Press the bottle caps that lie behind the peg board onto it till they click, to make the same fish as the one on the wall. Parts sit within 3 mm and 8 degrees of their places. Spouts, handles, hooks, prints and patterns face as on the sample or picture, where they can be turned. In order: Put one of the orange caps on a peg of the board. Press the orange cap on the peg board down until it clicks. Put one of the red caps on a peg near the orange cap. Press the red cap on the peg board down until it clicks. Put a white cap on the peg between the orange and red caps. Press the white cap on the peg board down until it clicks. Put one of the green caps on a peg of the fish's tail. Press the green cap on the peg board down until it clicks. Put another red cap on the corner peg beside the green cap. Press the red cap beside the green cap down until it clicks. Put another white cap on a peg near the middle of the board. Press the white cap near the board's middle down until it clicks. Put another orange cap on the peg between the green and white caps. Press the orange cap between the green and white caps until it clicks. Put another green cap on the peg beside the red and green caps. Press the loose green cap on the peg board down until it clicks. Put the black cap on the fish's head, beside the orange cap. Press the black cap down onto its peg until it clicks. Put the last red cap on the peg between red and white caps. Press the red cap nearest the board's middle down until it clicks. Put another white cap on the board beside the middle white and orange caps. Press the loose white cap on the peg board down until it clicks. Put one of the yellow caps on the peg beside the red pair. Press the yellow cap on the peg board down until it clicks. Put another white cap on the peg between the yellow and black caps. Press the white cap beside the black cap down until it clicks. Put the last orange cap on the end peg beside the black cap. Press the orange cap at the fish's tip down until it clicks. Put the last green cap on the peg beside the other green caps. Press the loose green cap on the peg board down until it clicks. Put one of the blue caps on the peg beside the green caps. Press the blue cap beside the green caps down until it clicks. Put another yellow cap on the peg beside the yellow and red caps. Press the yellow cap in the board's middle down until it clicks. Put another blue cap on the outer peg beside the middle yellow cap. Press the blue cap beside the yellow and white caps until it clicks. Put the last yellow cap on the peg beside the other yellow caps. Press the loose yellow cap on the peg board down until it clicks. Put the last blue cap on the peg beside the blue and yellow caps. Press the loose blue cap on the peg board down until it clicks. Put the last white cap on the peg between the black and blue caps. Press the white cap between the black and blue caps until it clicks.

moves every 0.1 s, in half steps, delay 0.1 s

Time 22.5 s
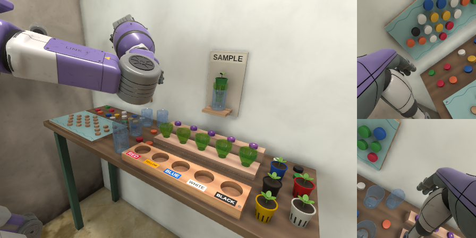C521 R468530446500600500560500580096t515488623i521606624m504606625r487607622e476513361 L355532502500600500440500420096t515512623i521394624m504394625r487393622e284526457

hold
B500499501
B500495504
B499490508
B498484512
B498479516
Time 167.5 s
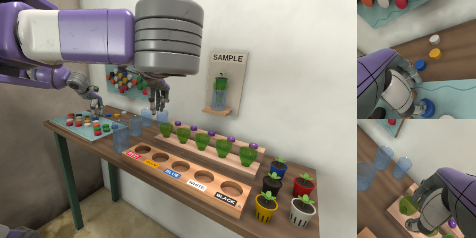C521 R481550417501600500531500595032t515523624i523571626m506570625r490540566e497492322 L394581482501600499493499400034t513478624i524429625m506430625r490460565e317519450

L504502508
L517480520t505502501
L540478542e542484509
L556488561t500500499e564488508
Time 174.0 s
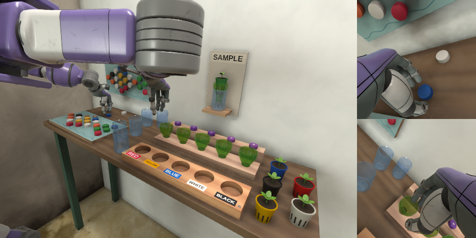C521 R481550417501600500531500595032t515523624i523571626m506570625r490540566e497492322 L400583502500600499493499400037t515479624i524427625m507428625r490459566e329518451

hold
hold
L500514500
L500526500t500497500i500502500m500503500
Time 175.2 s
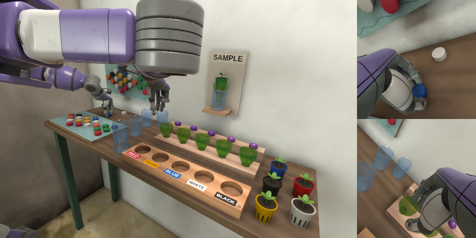C521 R481550417501600500531500595032t515523624i523571626m506570625r490540566e497492322 L400587501500600500493500400024t516472624i524433625m506433625r490459563e329520451

L463458448t500491498r500500497
L450464432e430480499
L453480434i500505499r500499497
L465492449
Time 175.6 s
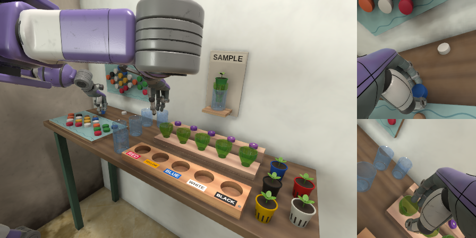C521 R481550417501600500531500595032t515523624i523571626m506570625r490540566e497492322 L392579490500600501493501400024t516472624i523433625m506434625r490459560e315517450

L481500473
L494500492t499490498r500499498
hold
hold
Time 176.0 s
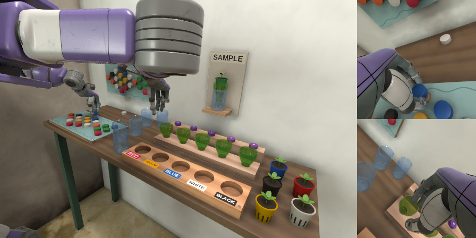C521 R481550417501600500531500595032t515523624i523571626m506570625r490540566e497492322 L388579485500600500493500400024t515472624i524433625m506433625r490458557e312517449

L501510498
L500518497t501493498i499503499m500504499
L500522497t500498500i500501500m500501500
L500520500t500501500i500499500m500499500
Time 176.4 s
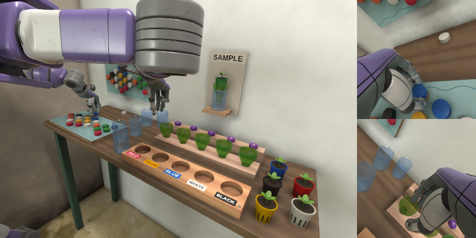C521 R481550417501600500531500595032t515523624i523571626m506570625r490540566e497492322 L388582485500600500493500400025t515473624i524433625m506433625r490457556e313518449

L500514500t500501500i500499500m500499500
Lt500501500i500498500m500498500
L500488500t500502500i500497500m500498500
L500474503m500498500
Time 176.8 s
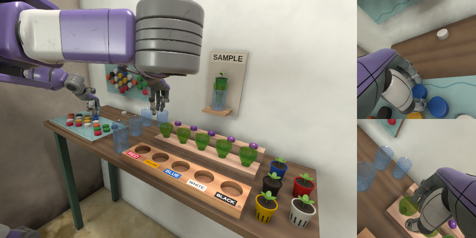C521 R481550417501600500531500595032t515523624i523571626m506570625r490540566e497492322 L388584485500600500493500400028t514474625i524431625m506431625r490457556e313519449

L500474518t500503500i500499500r500501502
L503486531r500501505e505484507
L503500531r500502506
L500510521t501500500r500501506
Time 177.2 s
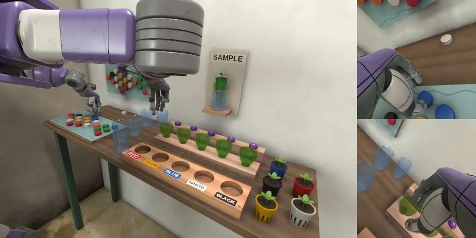C521 R481550417501600500531500595032t515523624i523571626m506570625r490540566e497492322 L389579489500600500493500400032t514477625i524430625m506430625r490459560e314516450

L499524510r500501504
L500534503r500500503
L498534499
hold
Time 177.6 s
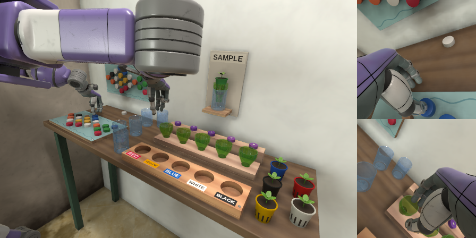C521 R481549417501600500531500595032t515523624i523571626m506570625r490540566e497492322 L389581491501600500493500400034t513479624i524430625m506430625r490460565e315517450

hold
L497532497t504498501
L498528499t504499501i500497500m500497500
L506502505504500501500t505500501
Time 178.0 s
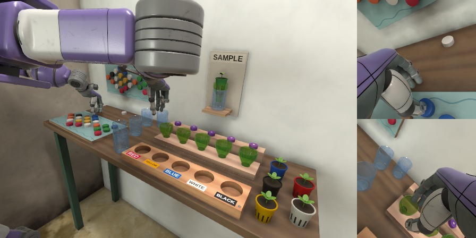C521 R481550417501600500531500595032t515523624i523571626m506570625r490540566e497492323 L389581491501600499493499400034t512479624i524430625m506430625r490460566e315517450

L520478514508500499500i500498500
L547470532515500492500t505499500e535492509
L566478546518498489500t500500499e553496508
L575496553519500490500t498501500
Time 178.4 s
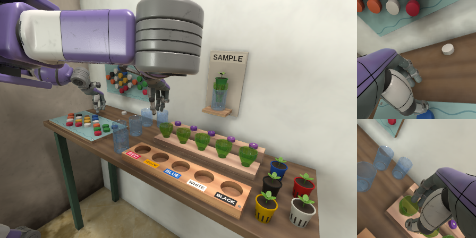C521 R481550417501600500531500595032t515523624i523571626m506570625r490540566e497492322 L396577496504600505493505400037t517478625i524427625m506427625r490460566e321516451

L577510555518500489500t498501500
L575520553518500489500
L569526548518500489500
L555528537513500490500
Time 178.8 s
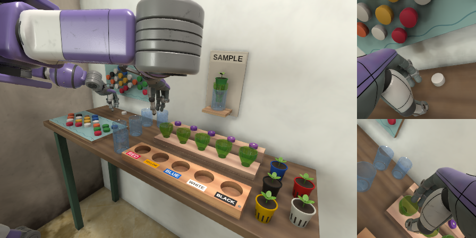C521 R481550417501600500531500595032t515523624i523571626m506570625r490540566e497492323 L412579508511598517494517402038t515479624i524427625m506427625r490460566e337521450

L539526528511500493500
L521516515507500495500
hold
hold
